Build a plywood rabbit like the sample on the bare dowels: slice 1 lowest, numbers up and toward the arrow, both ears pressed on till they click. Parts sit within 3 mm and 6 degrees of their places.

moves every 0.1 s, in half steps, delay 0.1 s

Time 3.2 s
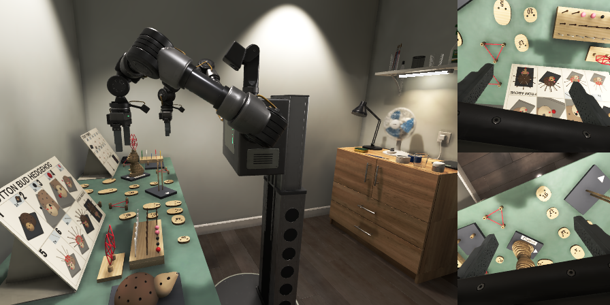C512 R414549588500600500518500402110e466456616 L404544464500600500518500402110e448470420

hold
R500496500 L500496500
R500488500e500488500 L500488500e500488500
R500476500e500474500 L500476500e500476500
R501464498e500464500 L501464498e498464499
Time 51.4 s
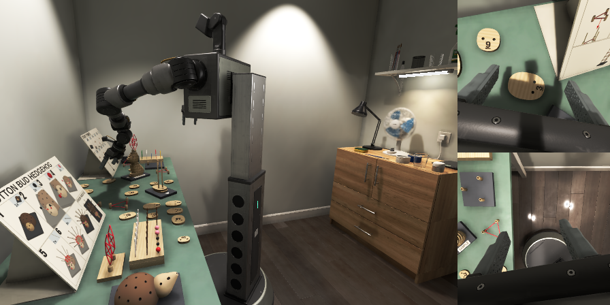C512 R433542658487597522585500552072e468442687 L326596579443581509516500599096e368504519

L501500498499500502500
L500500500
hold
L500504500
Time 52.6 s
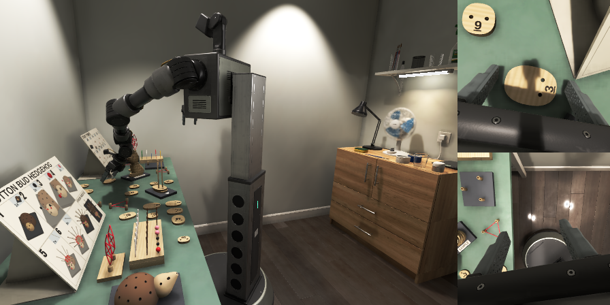C512 R433542658487597522585500552072e468442687 L326615578442581508514500599096e375516524

L500512500
L500504500
hold
L504496498501502498490
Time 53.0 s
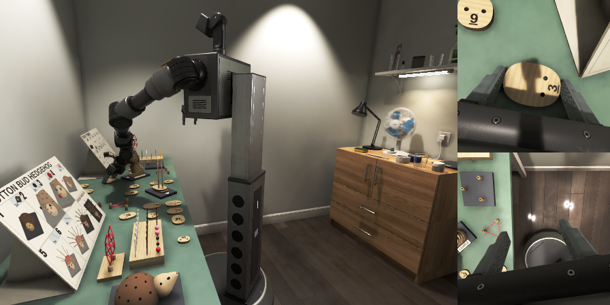C512 R433542658487597522585500552072e468442687 L326617578441581508514500599079e376518525

L514480493501508498490
L524458487500516500500e464456456
L543440476500536500500
L563434469500556500500
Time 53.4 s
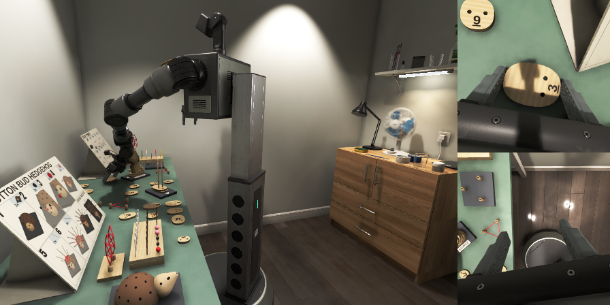C512 R433542658487597522585500552072e468442687 L329613577442581512520500598079e372514520

L576436462500568500500e456428382
L580442460501574498500e473450367
L578446463501576498500e491474362
L576446465501578498500e499472374
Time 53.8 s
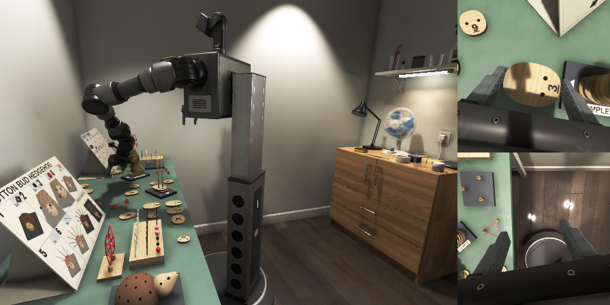C512 R433542658487597522585500552072e468442687 L343600570453581536561500579079e363500497

L575450467501578498500e506472390
L575452467501576498500e509468408
L576454465502576501500
L579454462502578501500e511466434
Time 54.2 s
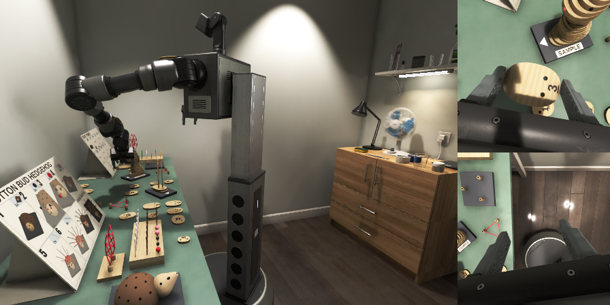C512 R433542658487597522585500552072e468442687 L359590562479581555593500536079e364495474

L583454457501578498500e511468447
L584452456500576497500
L591454451498576499500
L596454448498576499500e504468480
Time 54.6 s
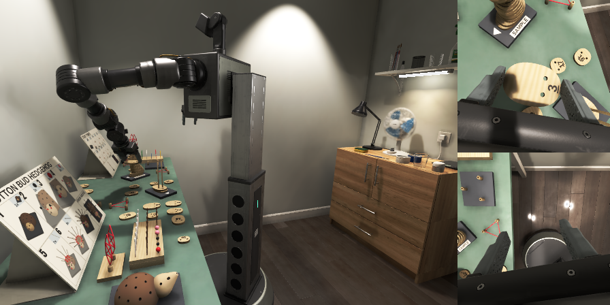C512 R433541658487597522585500552072e468442687 L376580553511581558598500481079e366487462

L587462453498564499500e505482481
L571474463501548498500e501486496
L542486478501528498500e499490502
hold
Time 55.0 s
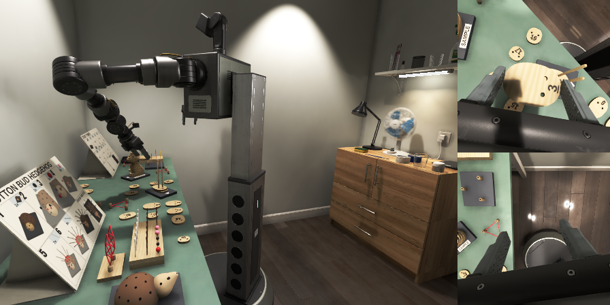C512 R433541658487597522585500552072e468442687 L394572544535581548580500440079e367481459

L503498500
hold
hold
hold
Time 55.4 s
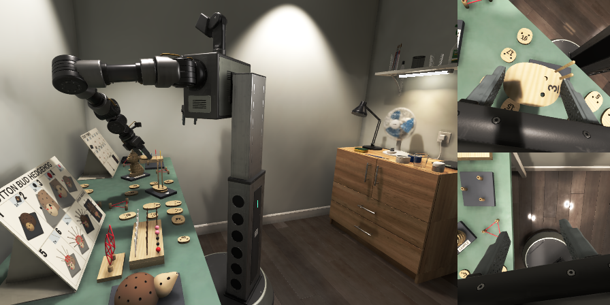C512 R433542658487597522585500552072e468442687 L396572543538581546577500437079e367481459

hold
L501500498
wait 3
L544500500500498500500
L581500503500494500500
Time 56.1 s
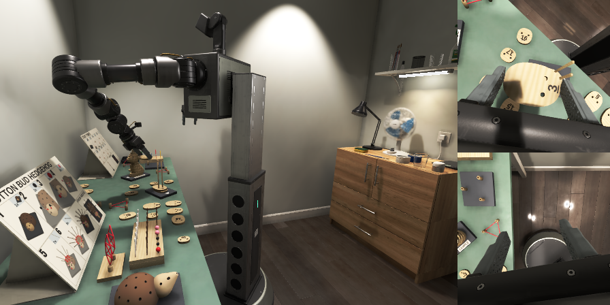C512 R433542658487597522585500552072e468442687 L396572543537581546577500437079e367481459

L571502502500494500500
L536504501500496500500
L524508499
L524510499
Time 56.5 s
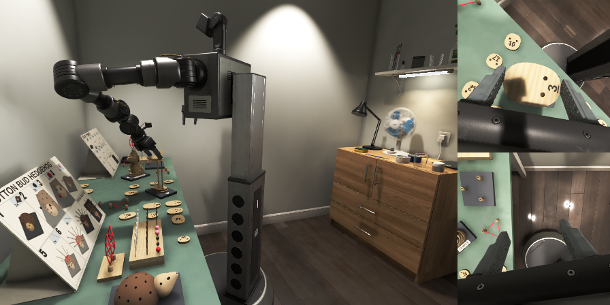C512 R433541658487597522585500552072e468442687 L409572543536581547580500440079e367485459

L518510500
L508510499
L503514500
L500526500
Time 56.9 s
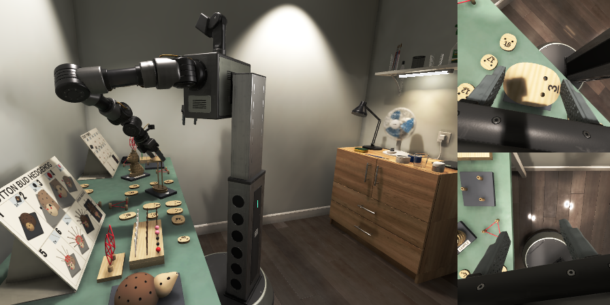C512 R433542658487597522585500552072e468442687 L412575543536581547580500439079e367488460

L500552500e501530511
L500580500e504550517
L500594500e507560519
L500596500e510562519
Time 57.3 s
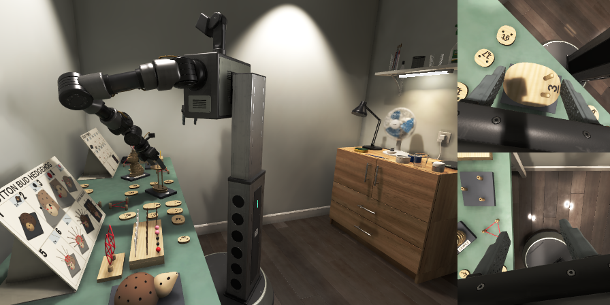C512 R433542658487597522585500552072e468442687 L412588543536581547579500439079e367494462

L500594500e512560520
L500590500e513558522
L500566500e511542515
L500538500e508524509
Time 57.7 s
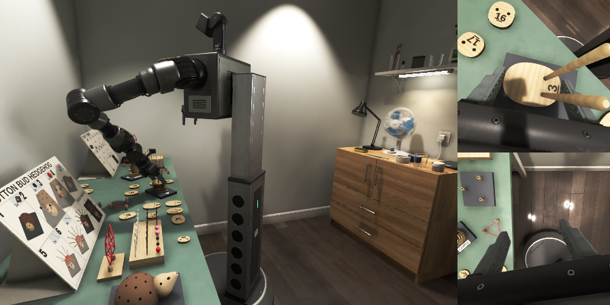C512 R433542658487597522585500552072e468442687 L412607543536581547579500439079e370507467

L500516500e503510505
Le500502500
hold
hold
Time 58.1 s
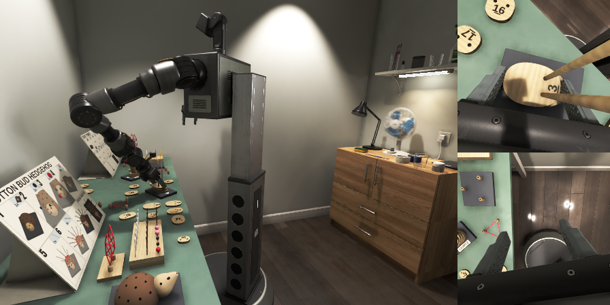C512 R433542658487597522585500552072e468442687 L412610543536581547580500439079e371510468

L500500500500500500515
hold
hold
hold
hold
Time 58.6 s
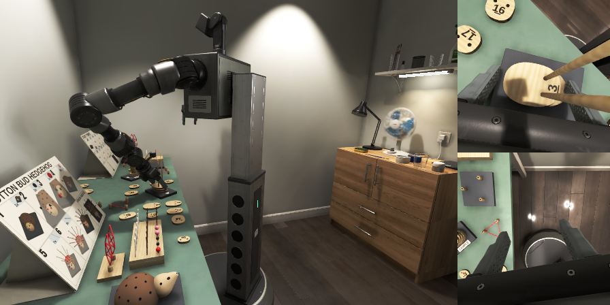C512 R433542658487597522585500552072e468442687 L412610543536581547580500439094e371510468

hold
L497498497
L483494486500498500500
L464488475500494500500
L433484467500486500500
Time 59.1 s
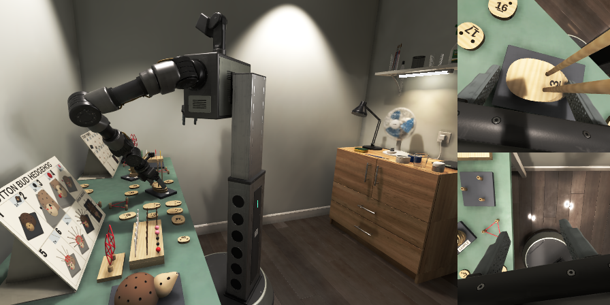C512 R433542658487597522585500552072e468442687 L410609541535581547580500440094e371510466

L406484468501478498500
L390488475501472498500
L386492483501470498500
L384494492503468500500e502484486
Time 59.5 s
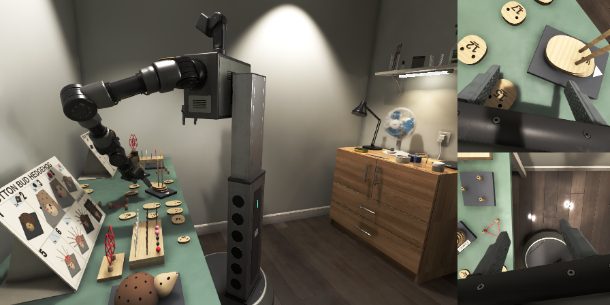C512 R433541658487597522585500552072e468442687 L390606535527580553589500454094e372504457

L383496496503464500500
L385498497503464500500
L383500499503464500500
L384502502503462500500
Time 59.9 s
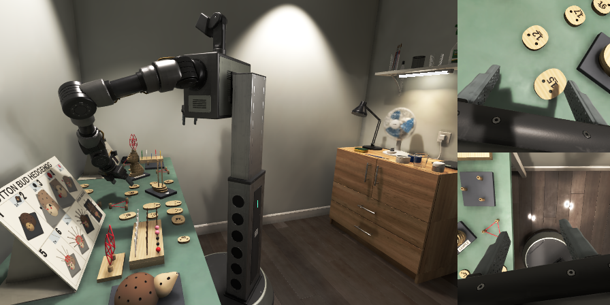C512 R433542658487597522585500552072e468442687 L365606534514579560598500478094e372502455

L385504503503462500500
L384504504502464501500
L384506507502466501500
L386508508502470501500
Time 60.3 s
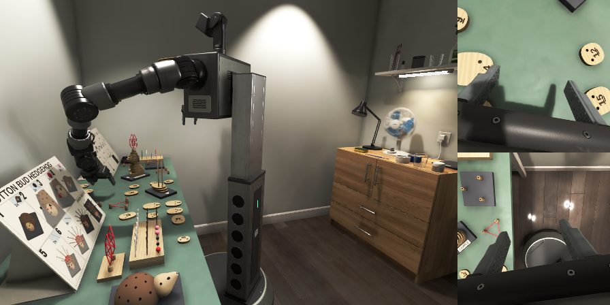C512 R433542658487597522585500552072e468442687 L340606535497578563600499505094e372505459

L389512508502472501500
L410514508502478501500
L440514507500484503500
L471510504
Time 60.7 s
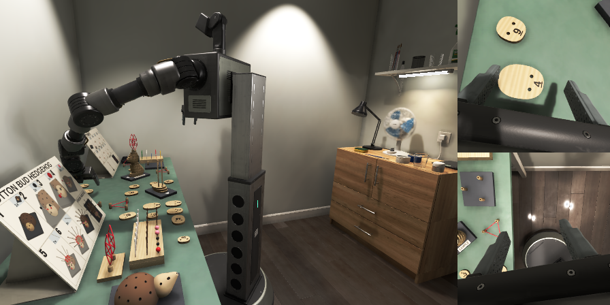C512 R433542658487597522585500552072e468442687 L319609537486577563597499523094e371510469

L490502502
hold
hold
L500522500
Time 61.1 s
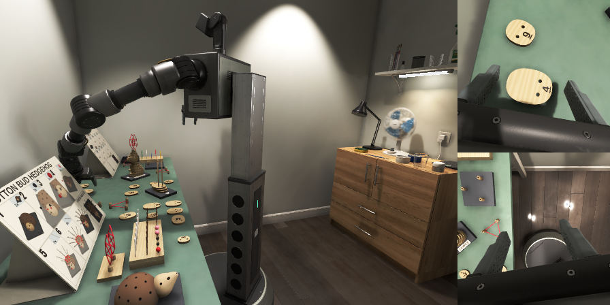C512 R433542658487597522585500552072e468442687 L317609537484577562597500525094e370512472

L498542499
L502542501
L500528500
L500514500
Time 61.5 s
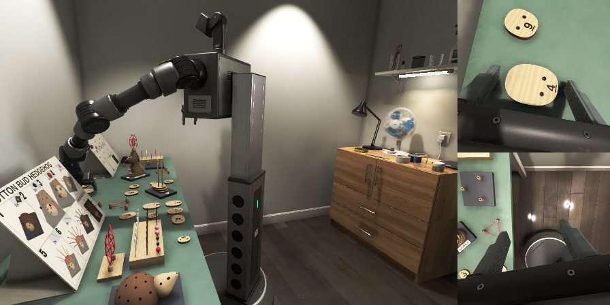C512 R433542658487597522585500552072e468442687 L316616537484577562597500525094e372517476

hold
hold
L502500501500500500471
hold
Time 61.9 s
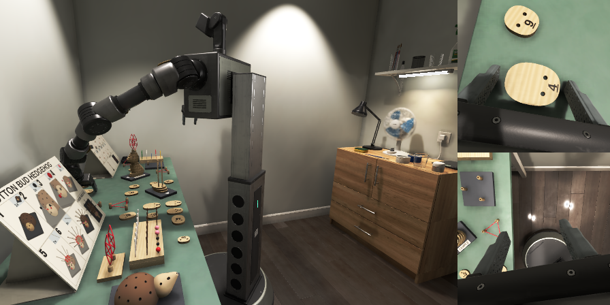C512 R433542658487597522585500552072e468442687 L316617537484577562597500525094e373519478

hold
hold
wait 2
L500498500500500500490
L511482499500502500500
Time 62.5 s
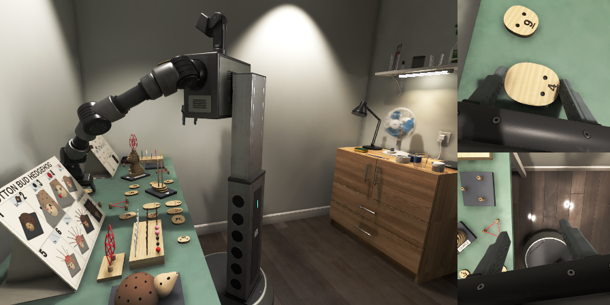C512 R433542658487597522585500552072e468442687 L317617537484577562597500525076e373519478

L527462499500506500500
L554444498500514500500
L579436499501522498500
L592434499501528498500e495434438
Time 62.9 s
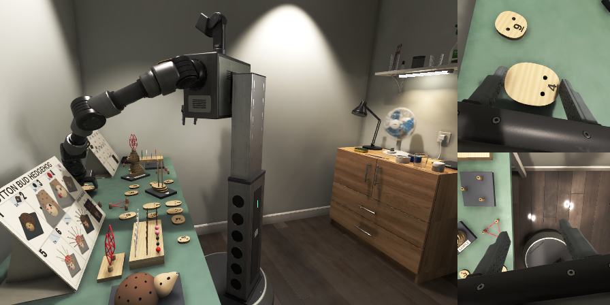C512 R433542658487597522585500552072e468442687 L322611537486577563598501520076e371512469

L599438500501532498500
L601440501501536498500
L602444500501538498500
L601446498500538500500
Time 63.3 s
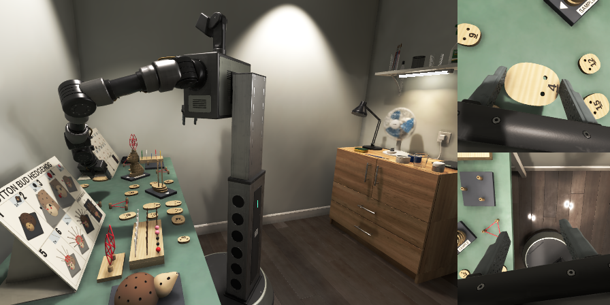C512 R433542658487597522585500552072e468442687 L342598537500577564600501499076e371499457

L603446498500540500500
L605446499500540497500
L605448499500538497500
L603452498500536497500
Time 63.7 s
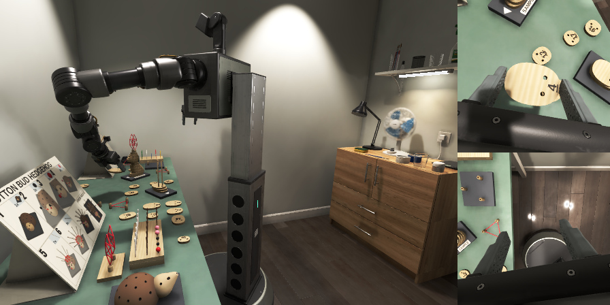C512 R433542658487597522585500552072e468442687 L364586536518577562596501472076e372491450

L603452498500536500500e499470492
L605454499500534500500e497472497
L602458500500530497500e497482500
L585470501500522497500e496490505
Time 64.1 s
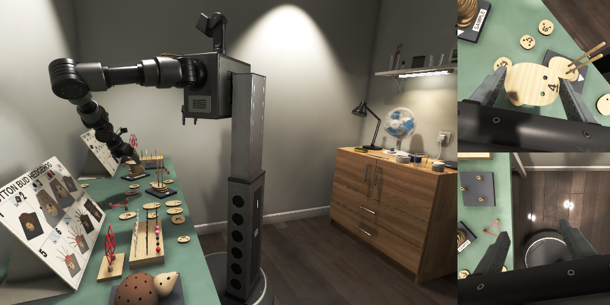C512 R433542658487597522585500552072e468442687 L386576536532577555586501449076e372485448

L563482503500516500500
L534492503500508500500
hold
hold
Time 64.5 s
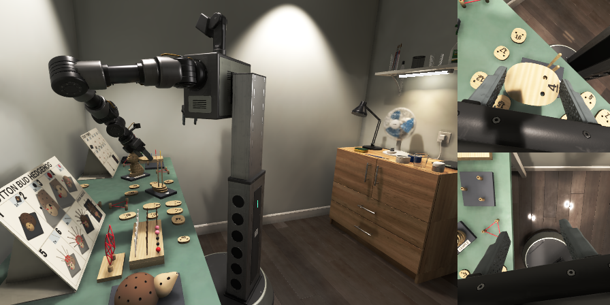C512 R433542658487597522585500552072e468442687 L399572536539577551579500439076e372483449

hold
hold
L536502520
L568504537
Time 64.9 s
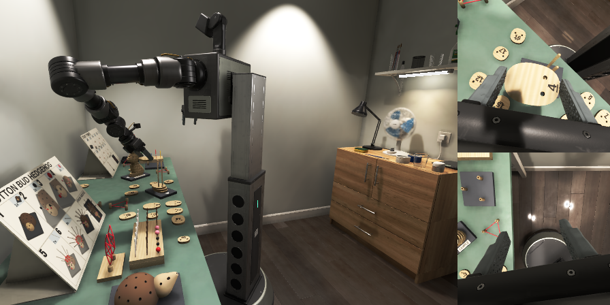C512 R433542658487597522585500552072e468442687 L400572536539577551579500439076e372483449

L565506534
L540508523
L519510511
L507510501
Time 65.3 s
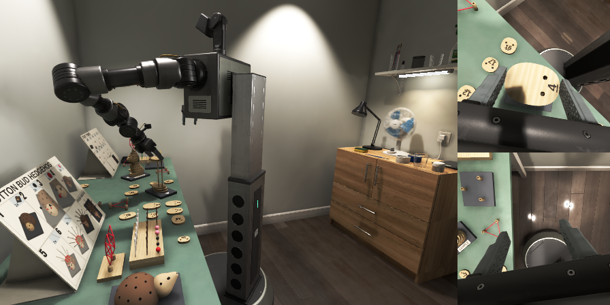C512 R433542658487597522585500552072e468442687 L411573543539577551579500439076e369488455

L500514497
L498524499
L500548500
L500574500e500540521
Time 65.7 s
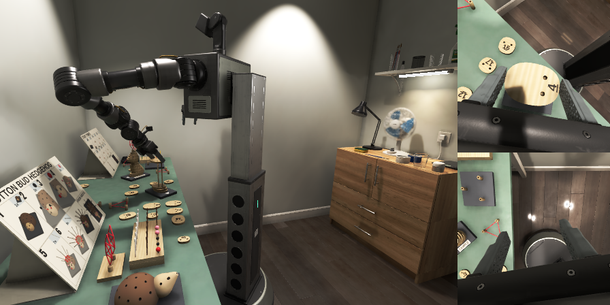C512 R433541658487597522585500552072e468442687 L412577543539576551579500439076e369491456

L500588500e502550525
L500590500500500500500
L500590500
L500582500
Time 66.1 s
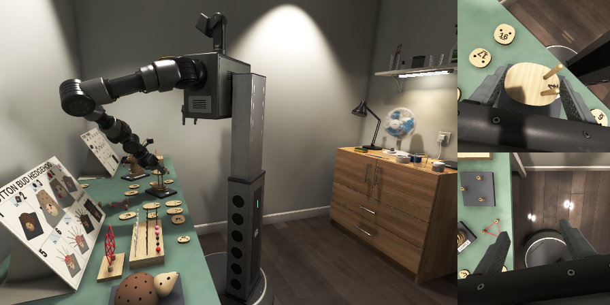C512 R433542658487597522585500552072e468443687 L412594543540577551579500439076e370501461

L500562500
L501538498
L500516500
L500504500
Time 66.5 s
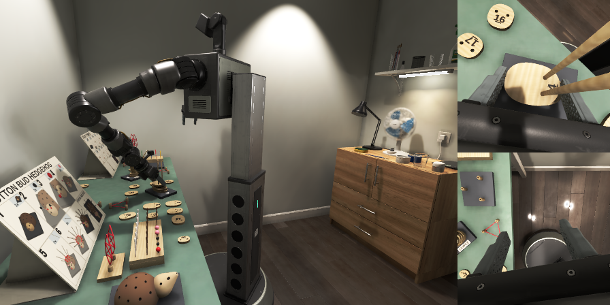C512 R433542658487597522585500552072e468442687 L412607543540576551579500439076e372510464

hold
hold
L500500500500500500515
hold
hold
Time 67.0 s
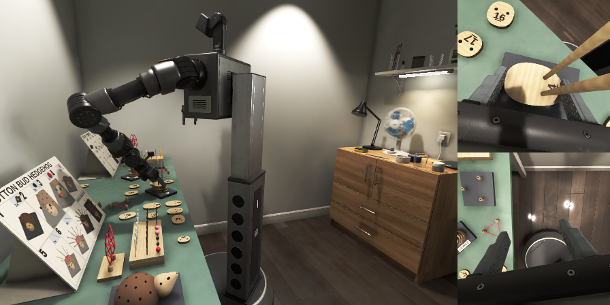C512 R433542658487597522585500552072e468443687 L412608543539577551579500439077e372510464

hold
L493494489500496500500
L482488469501488498500
L476484441501472498500
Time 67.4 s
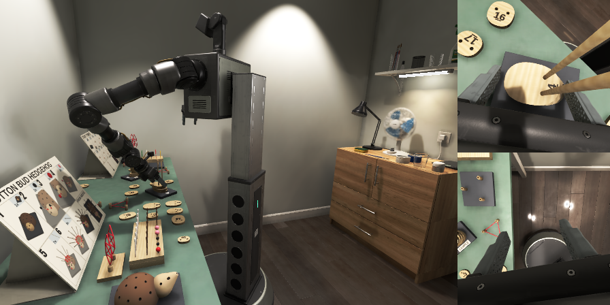C512 R433542658487597522585500552072e468443687 L412608542539577551580500440091e372510463

L479484410504452498500
L492486394507436498500e578478364
L506494393507428498500
L520504399508428499500
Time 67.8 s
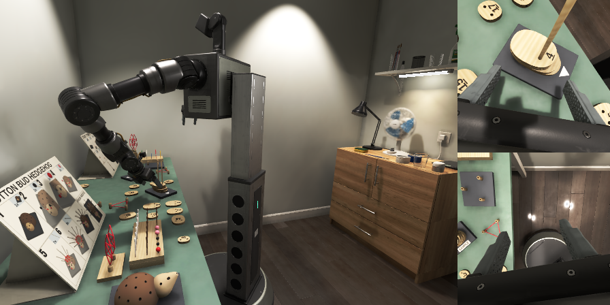C512 R433542658487597522585500552072e468442687 L407604526522575563595500468091e383506441

L529514397507428501500
L532518406506438502500
L529524428504454501500
L520520457504472501500e537530487
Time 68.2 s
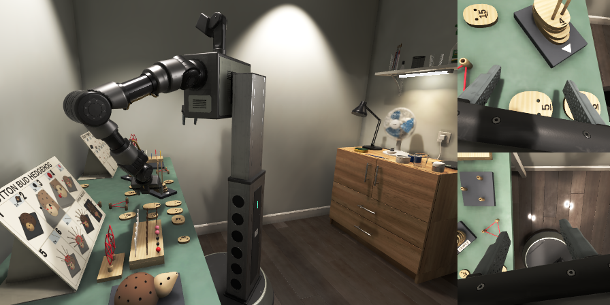C512 R433542658487597522585500552072e468442687 L413606505489572569599500517091e399507425

L510512482
hold
hold
hold
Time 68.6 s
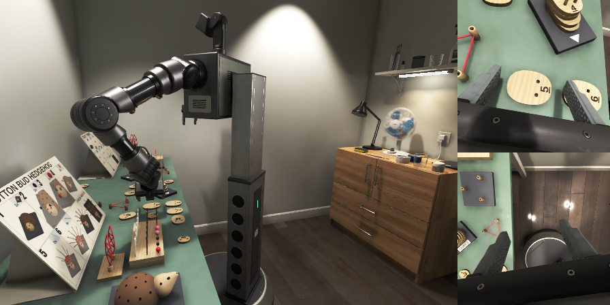C512 R433541658487597522585500552072e468442687 L415609499480570568596500529091e404511423

hold
L500524500497496500500
L499544502497494500500
L499542502
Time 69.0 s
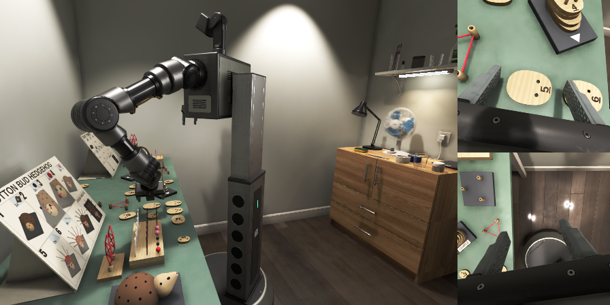C512 R433542658487597522585500552072e468442687 L415611499479571567596500529091e404513424

L500528500500498500472
hold
L500504500
hold
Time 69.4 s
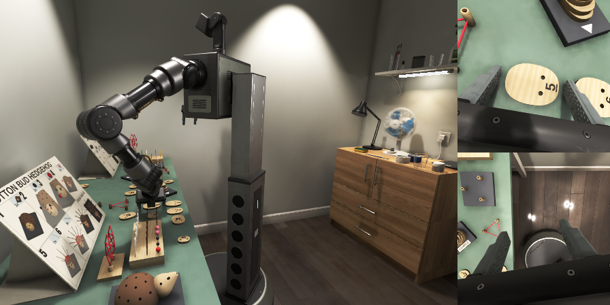C512 R433542658487597522585500552072e468442687 L415617499478571567595500531084e405518426

hold
hold
L500496503500502500490
L498472509500510500500
L495442519500520500500
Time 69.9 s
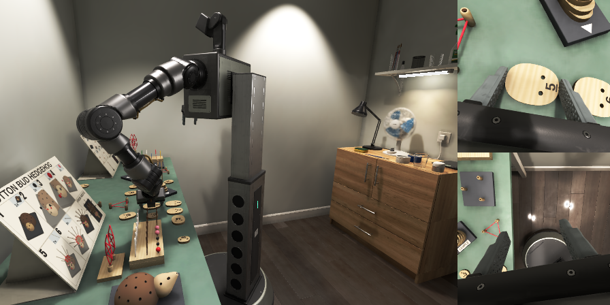C512 R433542658487597522585500552072e468442687 L415617499478571567595500531074e405518426

L492414535500538500500
L489394551500558500500
L487388562501572498500
L488390563501576498500
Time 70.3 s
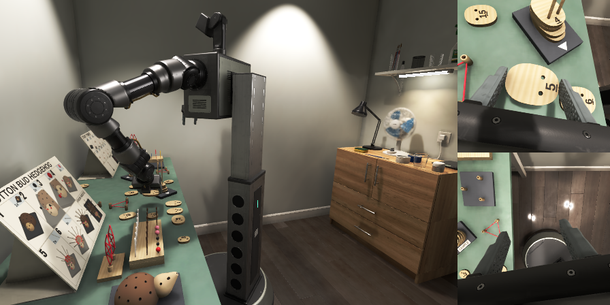C512 R433541658487597522585500552072e468442687 L413601506495571570600501506074e400502422

L487392565500576497500
L486400564498572499500e435468550
L487422559498558499500e429480563
L490446552498540499500e439488561
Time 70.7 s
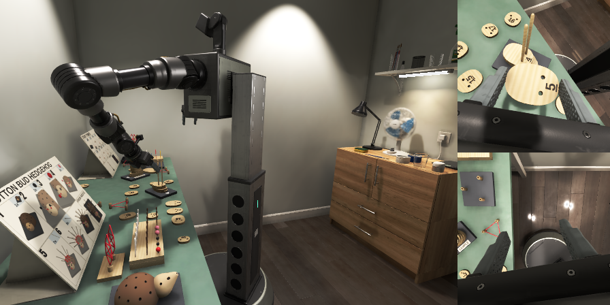C512 R433541658487597522585500552072e468442687 L411579520532571563589501455074e391491426

L496472533498520499500
hold
hold
hold
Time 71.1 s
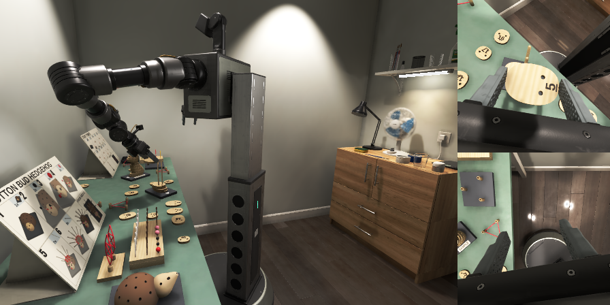C512 R433542658487597522585500552072e468442687 L409572527543571556579500439074e382489434

L508500543
L516500581
L513502571
L506504536
